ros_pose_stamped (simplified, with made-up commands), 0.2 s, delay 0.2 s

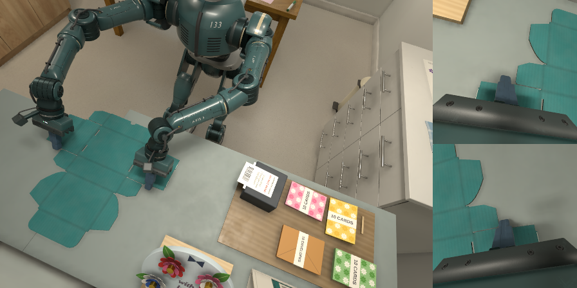R 718 -271 15, 47 0 -88, 0 -100 0, 0. L 719 82 16, 57 -1 -82, 0 -100 1, 0. Base. Camera 873 302 741, -47 -9 -88, -37 93 10
right_pose: {position: {x: 0.7175, y: -0.2707, z: 0.0154}, orientation: {x: -0.970, y: 0.000, z: -0.245, w: 0.000}}
right_gripper: {position: 0.0000}
left_pose: {position: {x: 0.7187, y: 0.0823, z: 0.0156}, orientation: {x: 0.954, y: -0.001, z: 0.299, w: 0.003}}
left_gripper: {position: 0.0000}
base: {forward: 0.0000, left: 0.0000, turn_left: 0.000}

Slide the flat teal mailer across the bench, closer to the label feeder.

right_pose: {position: {x: 0.6504, y: -0.2286, z: 0.0132}, orientation: {x: -0.979, y: 0.000, z: -0.202, w: -0.001}}
left_pose: {position: {x: 0.6836, y: 0.1055, z: 0.0119}, orientation: {x: 0.977, y: -0.001, z: 0.212, w: 0.005}}
base: {forward: 0.0000, left: 0.0001, turn_left: 0.000}
